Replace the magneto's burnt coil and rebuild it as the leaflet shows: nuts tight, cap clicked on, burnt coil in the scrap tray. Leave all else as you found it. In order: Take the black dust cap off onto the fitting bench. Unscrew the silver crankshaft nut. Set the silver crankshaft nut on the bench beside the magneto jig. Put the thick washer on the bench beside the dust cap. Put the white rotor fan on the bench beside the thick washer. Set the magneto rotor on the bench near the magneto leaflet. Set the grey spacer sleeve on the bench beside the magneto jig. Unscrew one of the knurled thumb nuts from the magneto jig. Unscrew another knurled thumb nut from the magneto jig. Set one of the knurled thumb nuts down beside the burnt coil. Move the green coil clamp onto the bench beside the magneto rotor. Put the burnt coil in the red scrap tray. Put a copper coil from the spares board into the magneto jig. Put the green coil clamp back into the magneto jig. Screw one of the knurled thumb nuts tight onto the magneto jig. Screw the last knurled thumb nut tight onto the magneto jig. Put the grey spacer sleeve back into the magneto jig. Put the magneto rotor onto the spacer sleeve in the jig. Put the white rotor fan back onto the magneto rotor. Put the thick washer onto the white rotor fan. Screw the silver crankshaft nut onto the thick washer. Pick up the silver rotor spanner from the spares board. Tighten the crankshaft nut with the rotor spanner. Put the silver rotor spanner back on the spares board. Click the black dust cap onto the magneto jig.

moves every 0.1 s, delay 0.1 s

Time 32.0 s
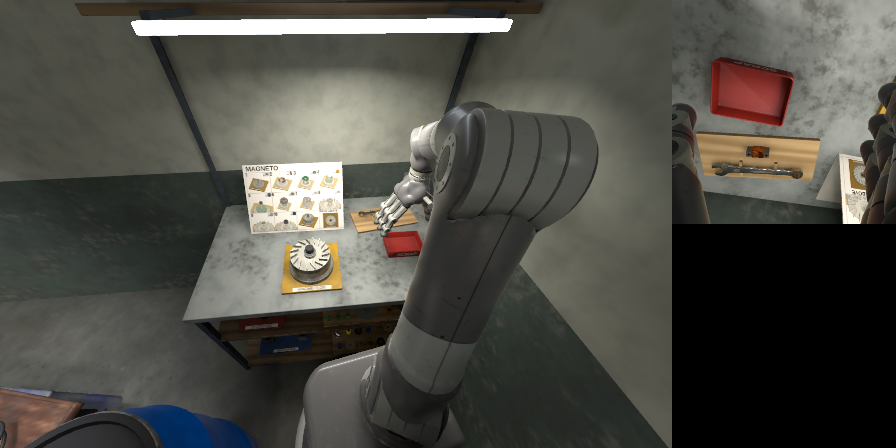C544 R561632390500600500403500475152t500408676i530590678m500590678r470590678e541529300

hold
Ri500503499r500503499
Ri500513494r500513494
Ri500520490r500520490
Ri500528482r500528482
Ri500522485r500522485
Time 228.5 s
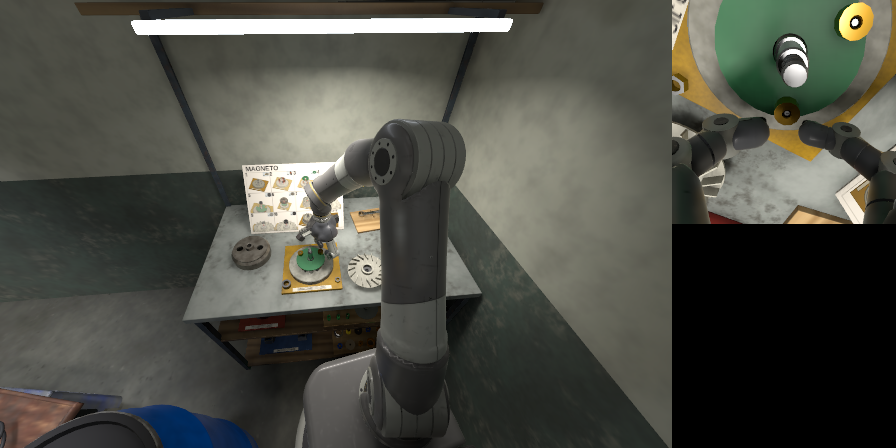C544 R488671389500600500442500582023t500476658i530625656m500522660r470624657e527539323

R492499494500478500500e506500502
R498499498500462500500
R501500501500472500500
hold
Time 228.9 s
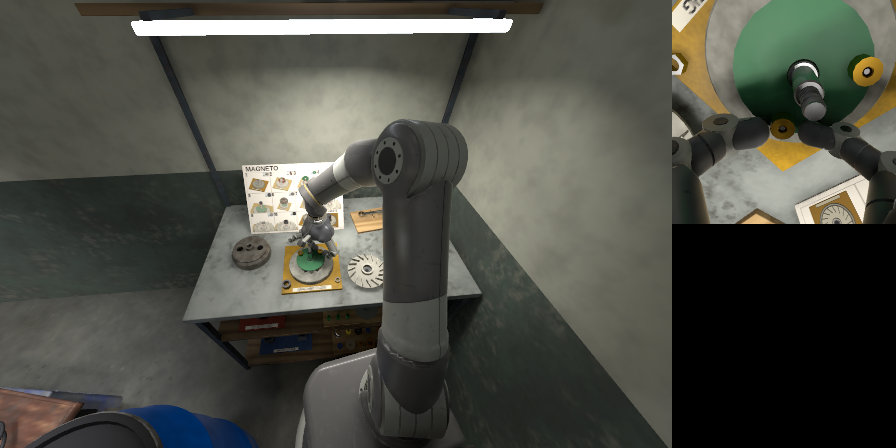C544 R486671387500600500415500553023t500476658i530625656m500522660r470624657e530539324

R499500500500499500500
hold
R501500500t500503500m500496500
Rt500504500m500495500
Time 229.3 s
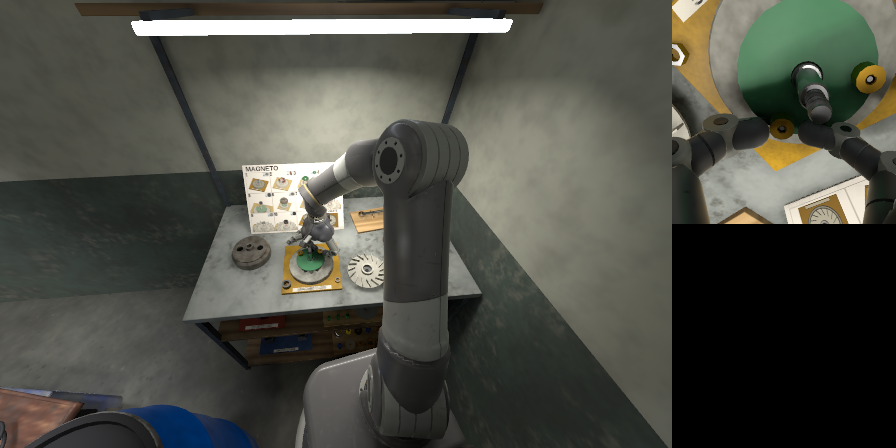C544 R486671387500600500415500552022t500476658i530625656m500521660r470624657e530540324

Rm500495500
Rt500499500m500495500
Rt500502498i500499501m500495497
Rt500508496i500495504m500486492r500494505
Rt500515492i500493506m500478486r500493506
Rt500515492i500492506m500477485r500492506
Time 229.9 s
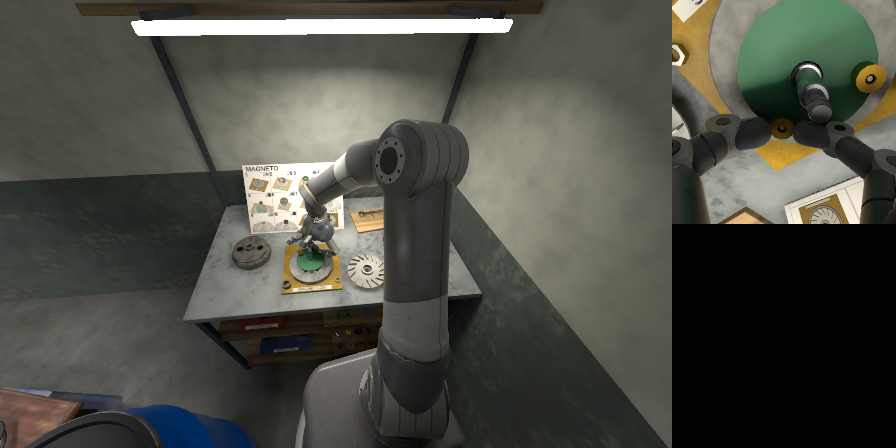C544 R486671387500600500415500552014t500479657i530622658m500517659r470622659e530540324

R500500499500503500500t500516492i500492506m500476486r500492506
R500500499500518500500i500492506r500492506
R500500500500535500500i500492505r500492505
R500500500500542501500i500492505m500475485r500492505
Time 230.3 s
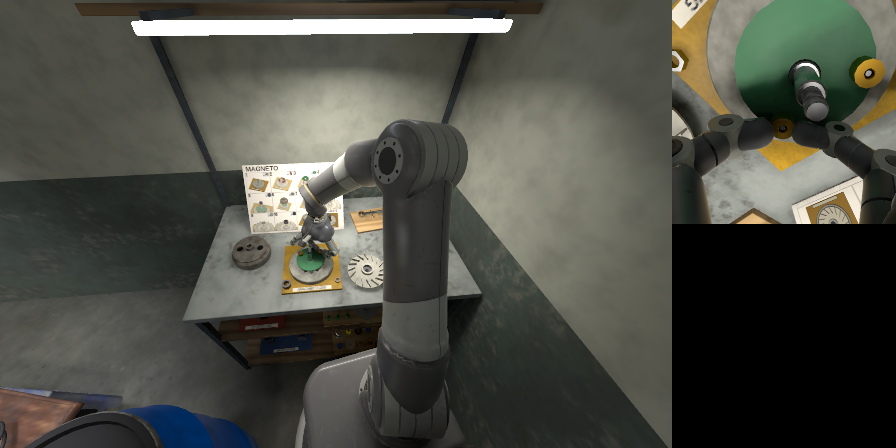C544 R486671387500600500427500568013t500480657i530613666m500517659r470612667e528539323

R500500500501543500500i500492505r500492505
R500501500501543500500i500493504r500492505
R499501500500543500500i500493504r500492505
R499501500500543500500i500493504r500493504
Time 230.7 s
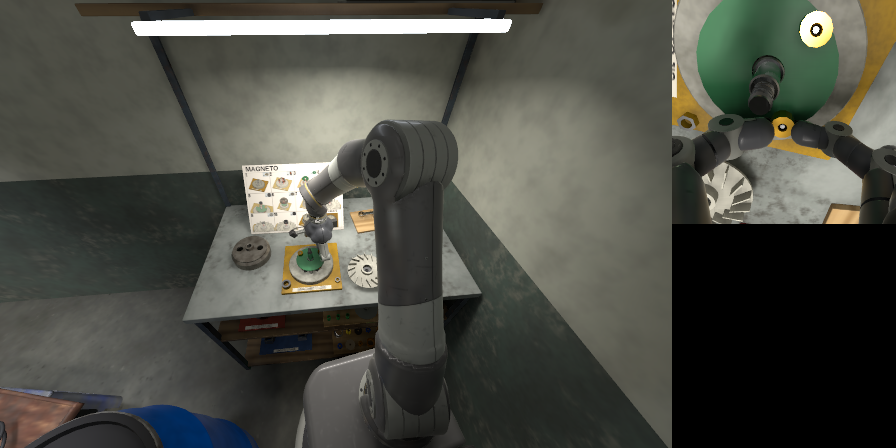C544 R487670388500600500484500599013t500480657i530604671m500516660r470603673e523538321

R499501501500540500500
R499501501500525500500i500494503
hold
hold
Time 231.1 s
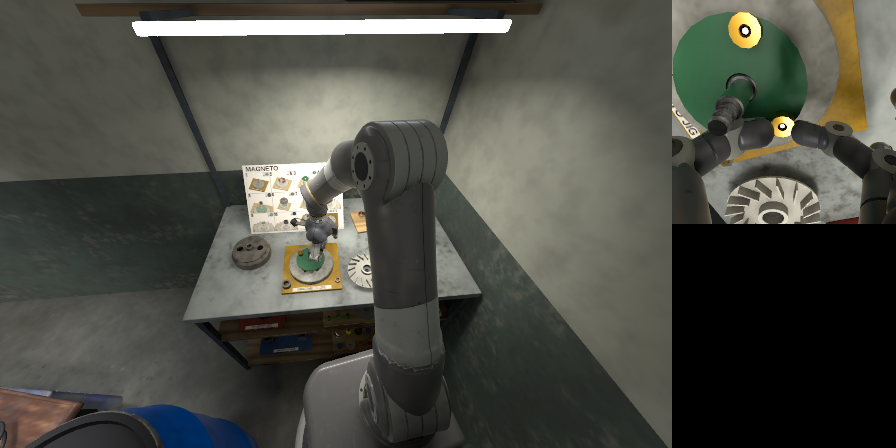C544 R487670387500600499530501595013t500480658i530597675m500516660r470598676e521538320

Rt500512494m500481489
Rt500504498i500501500m500493497
R499500502t500499500m500501500
R499499502t500498500m500502500
R499493501t500496500m500504500
